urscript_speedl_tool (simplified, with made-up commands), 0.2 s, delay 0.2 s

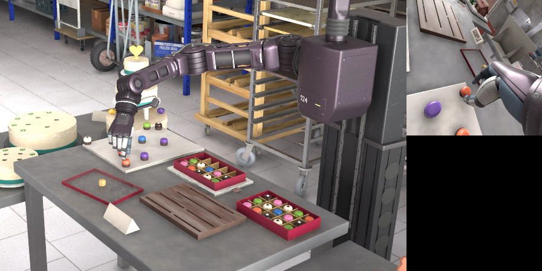R -200 779 1796, 0 100 0, -18 0 -98, 18, tips 12 18 105, 13 61 105, 5 36 62, -9 34 55, -18 33 50. Base. Camera 828, 1 37 93, 100 -3 0

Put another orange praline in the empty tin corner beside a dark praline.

speedl(in_tool([-0.003, 0.000, 0.026, 0.00, 0.00, 0.00]), a=5)
rq_move(196)
set_thumb([0.000, 0.000, 0.000])
set_index([0.000, 0.000, 0.000])
set_middle([0.000, 0.000, 0.000])
set_ring([0.000, 0.000, 0.000])
set_little([0.000, 0.000, 0.000])
set_base([0.000, 0.000, 0.00])
